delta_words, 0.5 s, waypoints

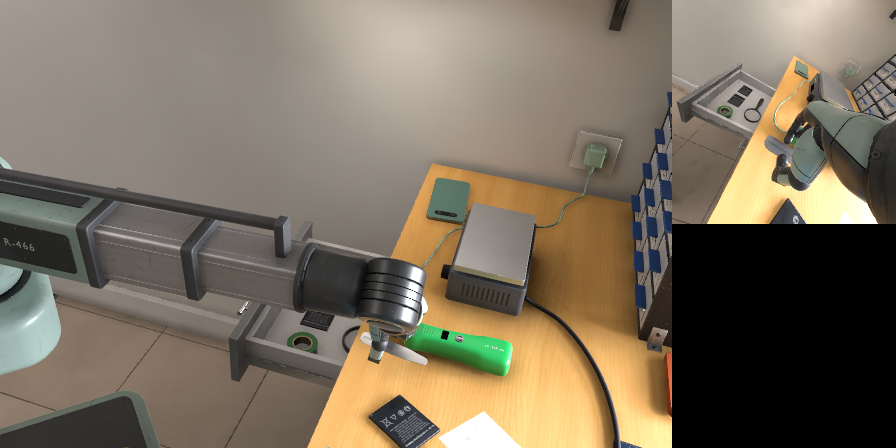R 101 714 709, -8 100 4, 39 -1 92, 9, tips 18 29 107, 18 63 108, 6 44 63, -10 43 56. Camera 1017, 3 58 82, 100 -5 0

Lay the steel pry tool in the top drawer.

R left 47 down 9 away 177 cw 28 close 9t500503498i501494497m500500500r500500500
